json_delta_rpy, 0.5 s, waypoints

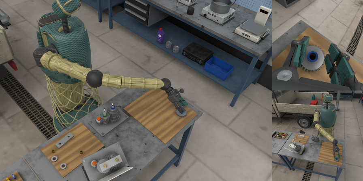R 961 394 85, 62 33 -71, 46 -89 0, 50. Base. Camera 1598 -658 1455, -51 47 -72, 64 77 5

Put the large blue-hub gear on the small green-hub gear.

{"arm": {"position": {"x": 5.6, "y": 7.9, "z": -24.4}, "rotation": {"roll": 0.3, "pitch": -0.7, "yaw": 0.3}}, "base": {"forward": 0.1, "left": 0.0, "turn_left": 0.0}}
